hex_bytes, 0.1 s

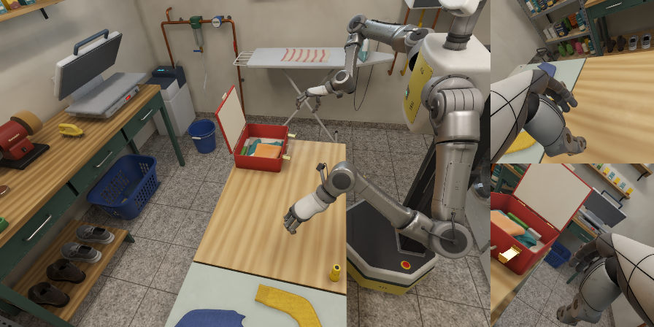R 255 782 1255, -33 94 6, -93 -34 16, 69, tips 12 8 134, 25 94 135, 7 93 135, -11 94 131. L 107 776 536, -8 99 14, 90 2 43, 52, tips 13 -17 134, 25 -85 136, 7 -84 136, -12 -86 131. Base. Camera 934, -7 67 74, 99 10 0

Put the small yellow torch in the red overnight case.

80080080080080080055B8008008008008008008008008008008008006F28197F38078107A5802800800800800800800800800800800800800800800800
